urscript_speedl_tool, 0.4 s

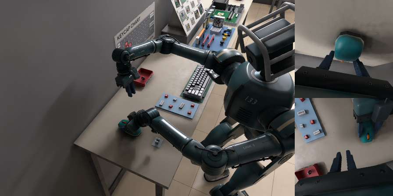R -101 785 829, 15 98 -10, -57 0 -82, 16. L -125 884 710, -56 73 39, -56 1 -83, 57. Base. Camera 916, -2 70 71, 100 3 0

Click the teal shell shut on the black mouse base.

speedl(in_tool([0.000, 0.000, 0.000, 0.00, 0.00, 0.00]), a=5) # right
rq_move(218) # right
speedl(in_tool([0.005, -0.001, 0.005, 0.00, 0.00, 0.00]), a=5) # left
rq_move(144) # left
set_base([0.000, 0.000, 0.000])
